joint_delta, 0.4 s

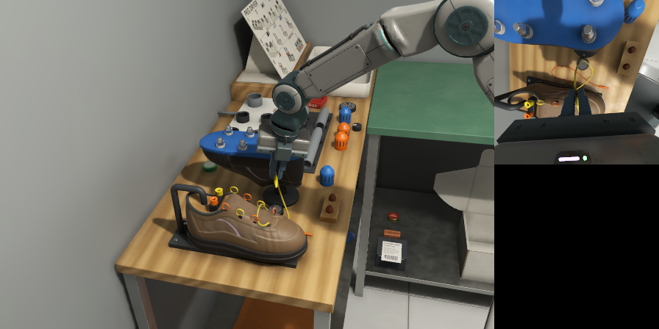R joints 3 34 3 93 -6 39 61, 661 -20 169, 24 -4 -97, -83 -53 -19, 6. Torso joints 561. Camera 184 746 786, 49 -68 -55, -83 -55 -6

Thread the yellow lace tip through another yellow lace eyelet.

R339511369504506463833494
